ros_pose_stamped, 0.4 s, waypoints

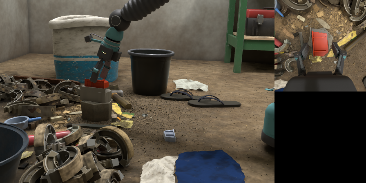R 792 421 159, 31 18 -93, 50 -87 0, 72. Camera -330 1169 430, 75 -63 -23, -64 -77 3
pose: {position: {x: 0.7922, y: 0.4209, z: 0.1587}, orientation: {x: -0.949, y: -0.255, z: -0.177, w: 0.047}}
gripper: {position: 0.0719}

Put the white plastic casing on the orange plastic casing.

pose: {position: {x: 0.7309, y: 0.4090, z: 0.1882}, orientation: {x: -0.964, y: -0.195, z: -0.175, w: 0.036}}
